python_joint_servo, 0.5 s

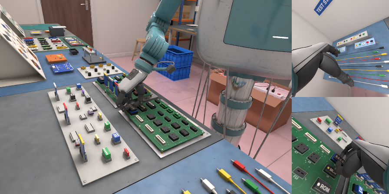R joints -21 30 -9 119 -7 -67 61, 316 -333 19, 0 4 -100, 84 -54 -2, 7, tips 18 31 106, 18 61 107, 7 45 63. L joints 71 32 -64 114 42 -98 67, 491 114 307, 0 0 -100, -100 0 0, 96, tips 15 12 123, 21 -106 124, 4 -106 125. Torso joints 427. Base. Camera 801 -83 356, -82 -33 -47, -40 91 5
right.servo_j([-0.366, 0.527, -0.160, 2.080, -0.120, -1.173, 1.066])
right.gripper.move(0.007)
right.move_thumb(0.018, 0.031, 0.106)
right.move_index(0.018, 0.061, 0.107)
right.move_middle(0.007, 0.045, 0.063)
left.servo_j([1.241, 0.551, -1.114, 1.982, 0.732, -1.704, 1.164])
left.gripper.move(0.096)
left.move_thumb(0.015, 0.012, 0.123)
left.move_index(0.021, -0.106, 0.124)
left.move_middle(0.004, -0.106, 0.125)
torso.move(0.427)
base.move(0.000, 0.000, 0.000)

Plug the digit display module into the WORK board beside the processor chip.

right.servo_j([-0.364, 0.527, -0.157, 2.089, -0.113, -1.188, 1.062])
right.gripper.move(0.012)
right.move_thumb(0.018, 0.026, 0.107)
right.move_index(0.018, 0.064, 0.108)
